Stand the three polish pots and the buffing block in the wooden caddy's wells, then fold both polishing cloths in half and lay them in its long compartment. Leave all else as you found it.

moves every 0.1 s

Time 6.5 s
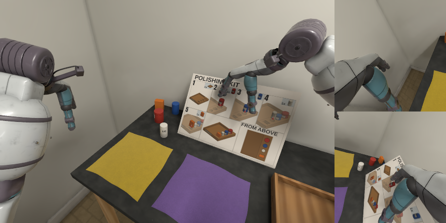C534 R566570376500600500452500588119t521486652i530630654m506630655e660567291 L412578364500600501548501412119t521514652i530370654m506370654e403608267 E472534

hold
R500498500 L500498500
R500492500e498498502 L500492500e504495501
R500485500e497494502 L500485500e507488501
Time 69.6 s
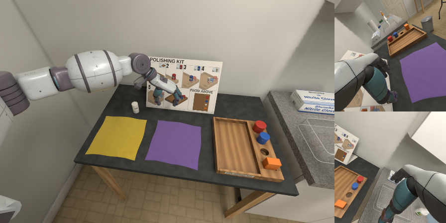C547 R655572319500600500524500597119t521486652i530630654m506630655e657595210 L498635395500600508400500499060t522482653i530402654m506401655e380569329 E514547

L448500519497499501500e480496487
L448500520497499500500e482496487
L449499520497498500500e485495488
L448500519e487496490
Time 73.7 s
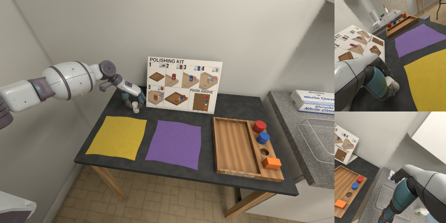C547 R655572319500600500524500597119t521486652i530630654m506630655e657595211 L454655410500600500400500495027t521467653i530420655m506418654e371575320 E514547

L500484500t501488497i499507498e496490501
L501469500t501489498m501504499e494484500
L504459498t501488497i500507498e493483500
L511460494500501500500e495485500
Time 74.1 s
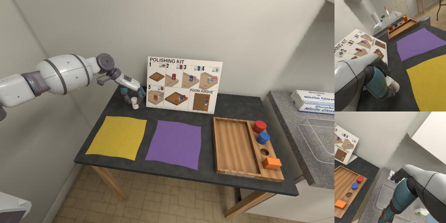C547 R655572319500600500524500597119t521486652i530630654m506630655e657595210 L455644409500600500400500495028t521467653i530420655m506418655e369569320 E514547

L526474486t502486496i500508497m500505498e499491502
L540484480500501500500t502485496i499509497m500506498e503496504
L548496475499502500500t502484496i499510497e508501507
L550497475t502480495i499512497m501507498e510502508
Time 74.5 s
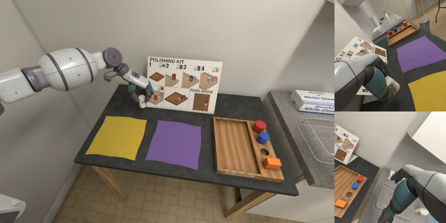C547 R655572319500600500524500597119t521486652i530630654m506630655e657595210 L469636401499600500400499497027t522467653i530420654m505418654e370567322 E514547

L550497474500501499500t502479494i500514496m501508497e512502509
L549499473500502499500e513503510
L549499473i499513496
L549498474500501500500t502481495i499512496
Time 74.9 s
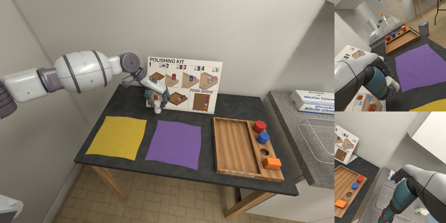C547 R655572319500600500524500597119t521486652i530630654m506630655e657595210 L491636390500600500400500499027t522466653i530420654m506418654e376568327 E514547

L549497474500501500500
L549498474500502499500e523503515
L549498473500502499500e525502515
L549497474e527503516
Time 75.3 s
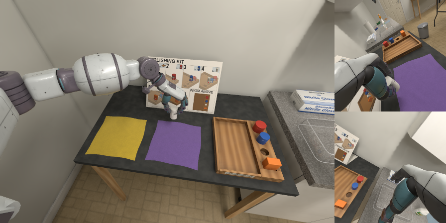C547 R655572319500600500524500597119t521486652i530630654m506630655e657595210 L512635379500600500400500501027t522466653i530420654m506419654e386570333 E514547

L549499473500501500500e530505516
L549500473500502500500e532506516
L550497474500502499500e534504515
L550498474e536504514
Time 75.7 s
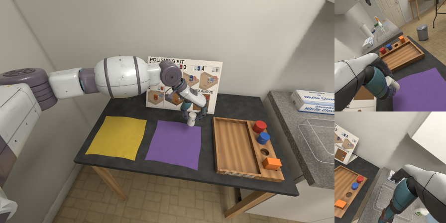C547 R655572318501600500524500597119t521486652i530630654m506630655e657595210 L533634367499600500400499503027t522466653i530420654m506419654e400572340 E514547

L549498474500501499500e538505513
L549498474500502499500e539505512
L549499474
L550498475500501500500
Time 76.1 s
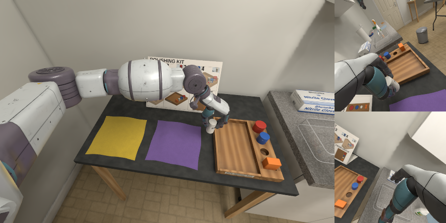C547 R655572319501600500524500597119t521486652i530630654m506630655e657595211 L552634357500600500400500505027t522466653i530420654m506419654e417574345 E514547

L551498477501502500500
L551498478e548502508
L551498480500501499500e549501506
L552497482500501499500e550501503
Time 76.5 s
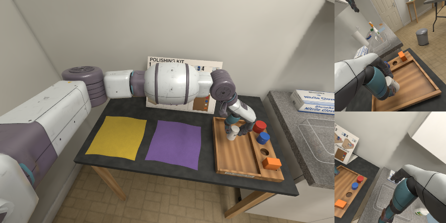C547 R655572319501600500524500597119t521486652i530630654m506630655e657595210 L577633346499600500400499507027t522466653i530420654m506419654e438575349 E514547

L553498484500502500500e552501500
L554499486e553501498
L554500488501501499500e553501496
L553501489501501499500e551502493
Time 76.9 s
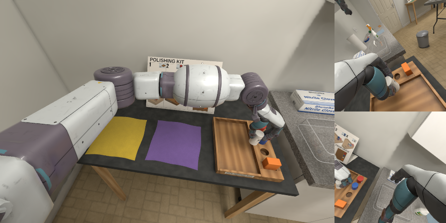C547 R655572319501600500524500597119t521486652i530630654m506630655e657595210 L597633341499600499400499509027t522466653i530420654m506419654e462576348 E514547

L545508492501501499500e544505491
L534517494501501499500e533509490
L519522496e518512492
L507520499e507511494
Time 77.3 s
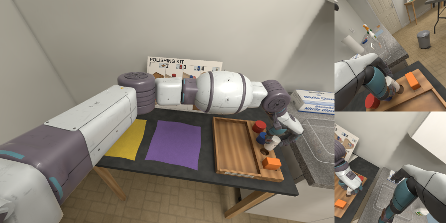C547 R655572318500600500524500597119t521486652i530630654m506630655e657595210 L616639337499600500401499511027t522466653i530420654m506419654e477578344 E514547

L501514501e500508497
L499508501t501488497i499507498m500505498e499504498
Lt501486497i499509498m500506498
L500501500t501483496i499510498
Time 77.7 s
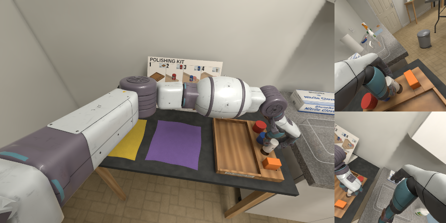C547 R655572319500600500524500597119t521486652i530630654m506630655e658595210 L616643337500600500401500511027t522467653i530420654m506418654e478581343 E514547

Lt501480495i500512497m501508497
Lt501481495m501507497
Lt501483495i500511496
Lt501485496i499510497
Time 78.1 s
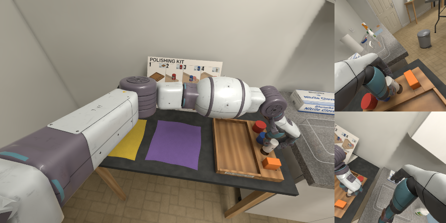C547 R655572319500600500524500597119t521486652i530630654m506630655e657595211 L616643337500600500401500511027t522466653i530420654m506418654e478581343 E514547

L499500499501500500500i499509497m500506498
L497503495507500499500t502483496i499510497m500506498
L494505491514500497500t502482495m500507498
L494506488517500496500i499511497
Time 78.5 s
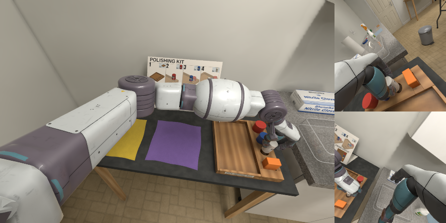C547 R655572319500600500524500597119t521486652i530630654m506630655e657595210 L615644336502599511401501511027t522467653i530420654m505419654e475581344 E514547

L496506488516501497500
L499505492510501498500
L500504497
L500504499
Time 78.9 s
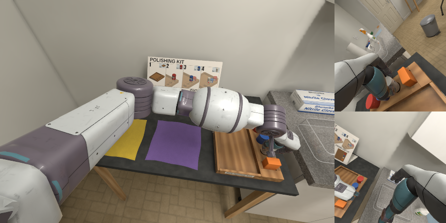C547 R655572319500600500524500597119t521486652i530630654m506630655e657595211 L614646333505596526401503512027t522466653i530420654m505419654e474582344 E514547

L500504498499500501500t501483496i500510497
L500504501494500502500
L500503505489500502500e502496502
L501503508487500502500
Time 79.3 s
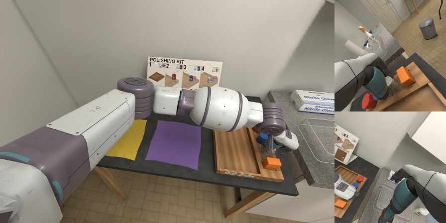C547 R655572319500600500524500597119t521486652i530630654m506630655e657595211 L614648333503598518401501512027t522466653i530420654m505419654e475582344 E514547

L502505509487500502500t501484496
L502507508489500502500
L501508507491499501500
L501507504
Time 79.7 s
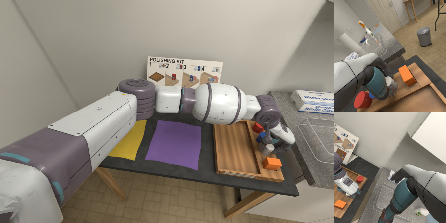C547 R655572318500600500524500597119t521486652i530630654m506630655e657595210 L615651336501600501401501511027t521467653i530420654m505419654e476584342 E514547

L500505501
L500502499500500500500
hold
hold
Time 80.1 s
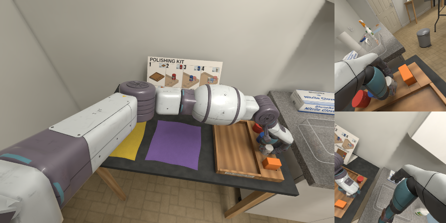C547 R655572318500600500524500597119t521486652i530630654m506630655e657595210 L615652336501600500401501511027t521467653i530420654m505419654e476585342 E514547

Lt501489497i499507498m501505498
Lt500496499i500502499m500502499
Lt500501500i500499500m500499500
hold
Li500499500m500499500
Lt500501500i500499500m500499500
Lt500503500i500497500m500497500
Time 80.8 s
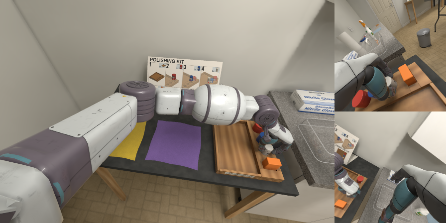C547 R655572318500600500524500597119t521486652i530630654m506630655e657595210 L615652336501600500401501511032t521469653i530418654m505416654e476585342 E514547

Lt500507500i500492500m500492500
Lt500507500i500492500
Lt500504500
hold
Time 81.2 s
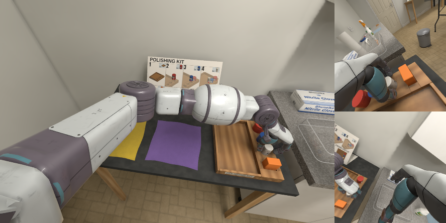C547 R655572318500600500524500597119t521486652i530630654m506630655e657595210 L615652336501600500401501511046t521475653i530410654m505409654e476585342 E514547

hold
L500498500
L500489500m501500500
L500478501e499486505
L500470500e499481507
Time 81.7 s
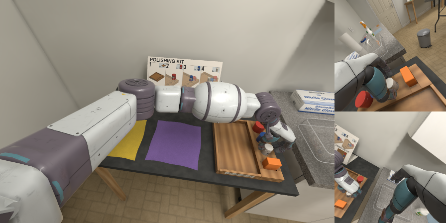C547 R655572318500600500524500597119t521486652i530630654m506630655e657595210 L615648336501600500401501511046t521476653i530409654m506409655e476582343 E514547

L500467500e499482506
L500472500e500486505
L500479500e500489504
L501490500
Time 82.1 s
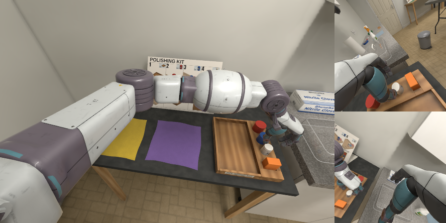C547 R655572319500600500524500597119t521486652i530630654m506630655e657595211 L615636336501600500401501511046t521476653i530409654m506409655e476576345 E514547

L501497500
L500499500
hold
Li499499500
Lt500504501i499494502m500505497
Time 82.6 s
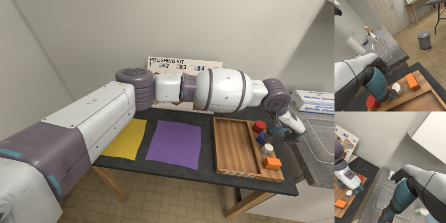C547 R655572319500600500524500597119t521486652i530630654m506630655e657595210 L615635336501600500401501511046t521476653i530409654m506409655e476575345 E514547

Lt500515502i497481502m500521485
Lt500526501i494474501m501535461
Lt501530499i493470497m502528450
Lt501524497i495480496m502514458
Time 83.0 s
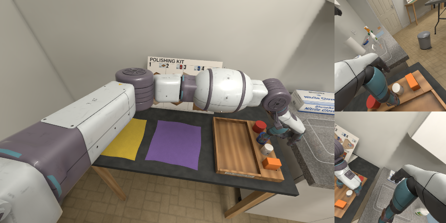C547 R655572319500600500524500597119t521486652i530630654m506630655e657595210 L615635336501600500401501511063t521496655i525385657m507439626e476575345 E514547

Lt500513497m501503482
Li499497499m501501493
Lm500500496
hold
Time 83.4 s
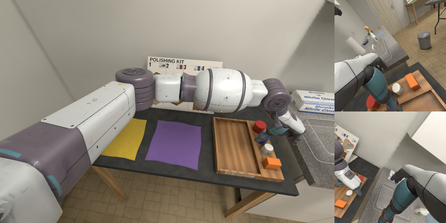C547 R655572319500600500524500597119t521486652i530630654m506630655e657595210 L615635336501600500401501511084t521513652i522371653m509446595e476575345 E514547

hold
Ri498500500m500484500
Ri495500500m500452488
Ri493500499m502432459
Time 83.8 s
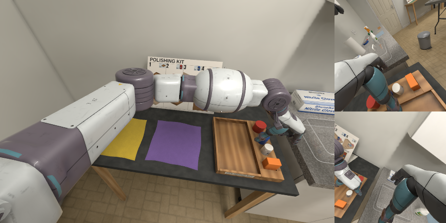C547 R655572319500600500524500597112t521486652i528629654m506609653e657595210 L615635336501600500401501511085t521514652i522371653m508446593e476575345 E514547

Ri494500499m503446442
Rm503475454
hold
Rm500499494
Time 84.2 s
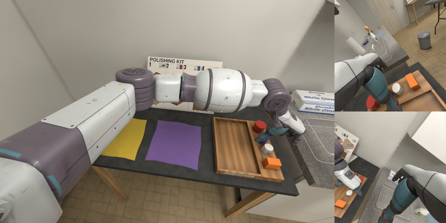C547 R655572319500600500524500597086t521486652i522629653m509555596e657595210 L615635336501600500401501511085t521514652i522371653m508446593e476575345 E514547

hold
hold
hold
R486508501500495500500t500501500i500492502e503493488 L487501506500501500500t500493502i500501501
R470516503500491499500t500505501i500488502e502495485 L472502511t500490502i500505502
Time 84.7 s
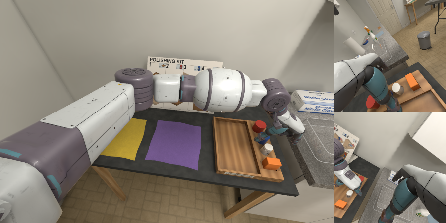C547 R652574319500600500521500598084t521487652i522627653m508555593e658594209 L613635337500600500401500512083t521512652i522371653m508446593e473575346 E514547

R457521504501487499500t500508501i500486501e496507494 L459503516501501500500t500488501i499507501
R450524506501485499500t500509501i500488500 L453504518501501500500t500488500i499509501
R450526506501485500500t500510500i500490500 L451505520501501500500t500490500i500510501
R451526506500485500500t500510500 L453504520501502500500t500490500i500510500e453498503
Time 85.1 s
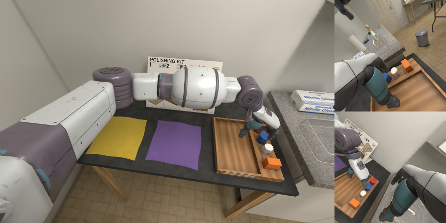C547 R633584321502600501501499600065t522497653i522610654m508555593e656599207 L594636344501600503401501513062t521497653i521382655m508446593e455576348 E514547

R451527505500484500500t500511500i500493500 L453505519501502500500t500494500i500510500e455497502
R451526505501484500500t500511500i500494500 L453505519t500495500i500510500e455498500
R451526505501485500500t500501500i500498500 L453507519501501501500t500497500i500505500e457500497
R451525505501485500500t500510500i500489500m500500498 L453506520t500497500i500505500e458499495
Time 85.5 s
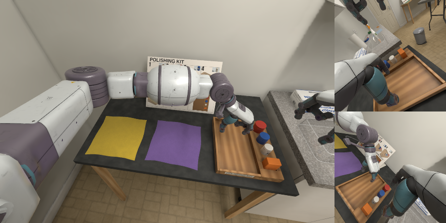C547 R612595323503600503478498597050t522509653i522603654m508555593e651606211 L574639353502600505401501515049t521490653i521394655m508446593e435575348 E514547

R451526505500485500500t500501500i500499500m500499500 L453507521501502500500t500497500i500504500e459498494
R450527505500484500500t500504500 L454509521t500499500i500502500
R451525506501484499500t500501500m500500501 L455508522501501500500t500491500i501509500m500500498
R451525506501485499500e483520518 L455509522501501501500t500499500i500501500m500499500
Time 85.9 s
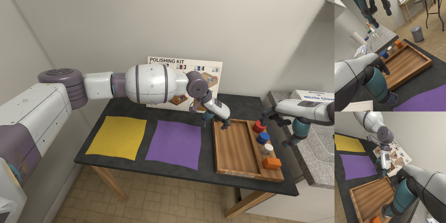C547 R591607326504600504456498590045t522513653i522602654m508554593e646613217 L554642362502600506401501517043t521486653i521399655m508446592e417576345 E514547

R451526505501485500500e481522518 L455510522501502501500t500494500i500506500m500500499
R451526505501485500500e481520518 L455510523501502500500t500503500i500496500m500500501
R451526505500484500500e480519519 L455510523501501500500i500497500
R451525505500484499500e479518520 L456510523502501500500
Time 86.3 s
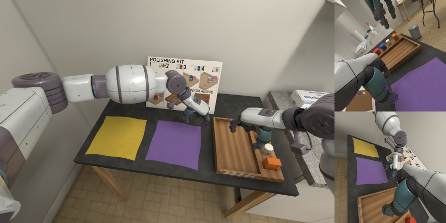C547 R569618328504600506436498577045t522513653i522602654m508554593e637622225 L534646372502600508402501520042t521485654i522399655m508446592e403576340 E514547

R451526505501485499500e478518520 L457514522
R451526505501485500500e477518520 L462518519501501501500
R451526505501485500500e476517520 L475517513
R452525505501485500500e475516521 L487516507
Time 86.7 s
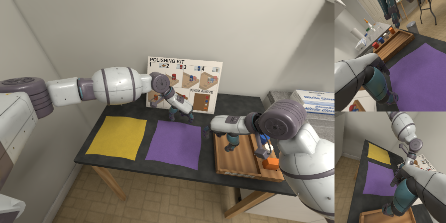C547 R548630330504600507420499561045t522513653i522602654m508554593e628629235 L519653380502599510402500521044t521486653i522398655m508446593e394577335 E514547

R452526505501484500500e473515521 L496512502
R452526505500484500500e472514521 L498507501
R451525505501485499500
R451526504501485499500 L499502500
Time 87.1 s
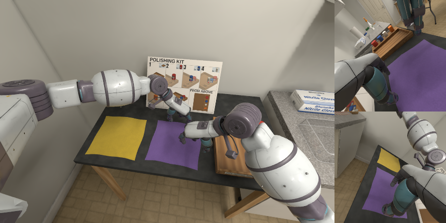C547 R527641333504600509409500540045t522513653i522602654m508554593e615635245 L517656381502599510402500521044t521486653i522398655m508446593e394578335 E514547

R454528504501485500500
R460528505501487500500
R473526503500492500500
R486521501500496500500
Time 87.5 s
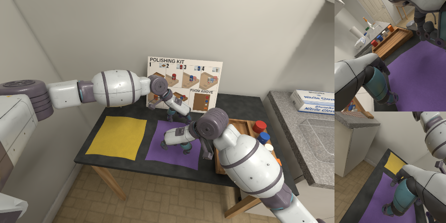C547 R510653335503599510403501523045t522513653i522602654m508554593e606638251 L517657381502599510402500521044t521486653i522398655m508446593e394578334 E514547

R495513500
R499507500
R500503500
hold
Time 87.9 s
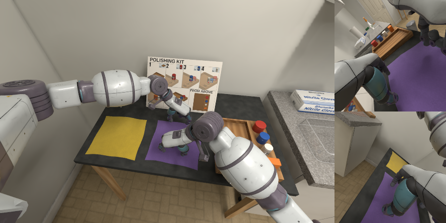C547 R509657335503599510402501522045t522513653i522602654m508554593e605639251 L517657381502599510402500521044t521486653i522398655m508446593e394578335 E514547

R500500500
hold
R500500500
R500500500500499500500
hold
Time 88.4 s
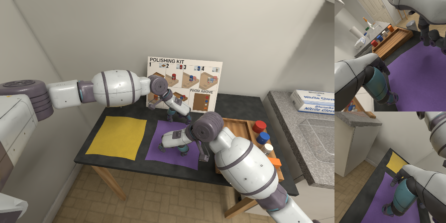C547 R509657335503599510402500521045t522513653i522602654m508554593e605639251 L517657381502599510402500521044t521486653i522398655m508446593e394578335 E514547

hold
R500508499 L500507499
R501515498 L499514498500501499500
R502516497500501501500 L499516498
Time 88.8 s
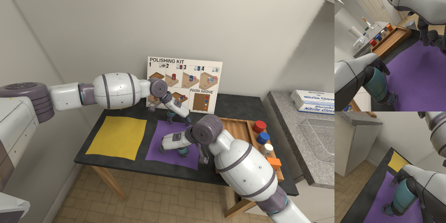C547 R509662334502600510402500521045t522513653i522602654m508554593e605640249 L517661380502600510402500522044t521486653i522398655m508446593e394580334 E514547

R502513499e499505489 L500512499
R501512499e497505492 L500511499
R500512499 L500513499
R500507500
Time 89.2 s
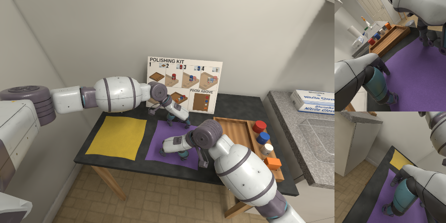C547 R509666334502599510402500522045t522513653i522602654m508554593e604642246 L517665380503599510402500522044t521487653i522399655m508446593e395583334 E514547

L499504501
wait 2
R500504501 Li500499500
R500506501i499500500
Rt500501500
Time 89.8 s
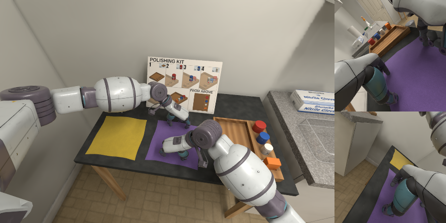C547 R509666334502599510402500522045t521513653i522602654m508554593e604642246 L517665380503599510402500522044t521486653i522398655m508446593e395583334 E514547

R500506501500500500500 L500504501
hold
Li500499500
Rt501503500i500498500 Lt500498500i500501500
Rt501504500i501497500 Li500502500
R501506502499500501500t501510500i501491500m500500497 L500505501499500500500t501492500i501508500m500500498
